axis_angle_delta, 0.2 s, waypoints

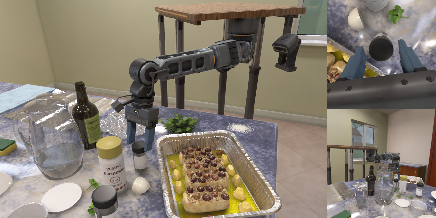R 784 -620 105, 11 -16 -98, -79 -62 1, 63. Camera 1432 -697 528, -88 22 -43, 25 97 -4

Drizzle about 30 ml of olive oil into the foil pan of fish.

position: 0.2 -0.3 -1.4; rotation: -0.87 -0.49 0.01 0.1
